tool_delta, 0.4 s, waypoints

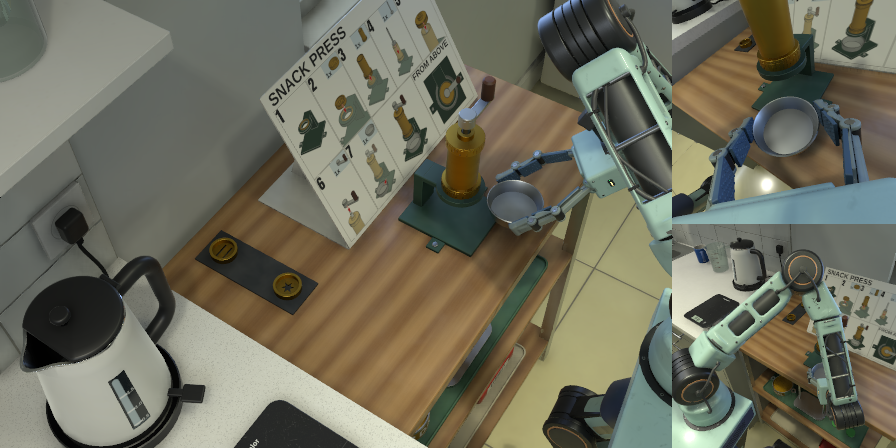R 237 1128 910, -84 53 -8, -9 1 100, 89. Base. Camera 1176, -4 79 61, 100 5 0

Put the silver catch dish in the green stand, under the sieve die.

R495514500499500501494 B500500500
